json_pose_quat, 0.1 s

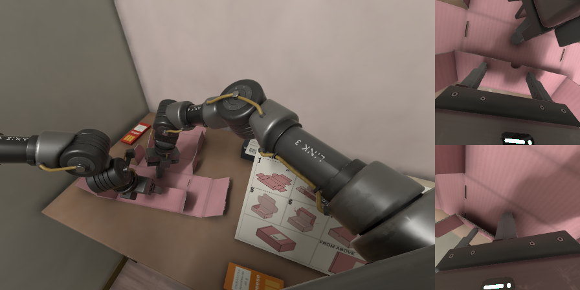R 569 115 15, -10 34 -93, 23 -90 -36, 0. L 501 152 35, 34 -15 -93, -39 -92 0, 85. Base. Camera 125 -18 593, 68 -15 -72, -22 -98 0
{"right": {"position": [0.569, 0.115, 0.015], "rotation": [0.180, -0.975, -0.124, 0.027], "gripper": 0.000}, "left": {"position": [0.501, 0.152, 0.035], "rotation": [0.040, 0.962, -0.197, 0.185], "gripper": 0.085}, "base": [0.000, 0.000, 0.000]}

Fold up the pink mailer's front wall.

{"right": {"position": [0.565, 0.117, 0.003], "rotation": [0.179, -0.975, -0.123, 0.037]}, "left": {"position": [0.482, 0.176, 0.079], "rotation": [0.038, 0.977, -0.134, 0.160], "gripper": 0.051}}
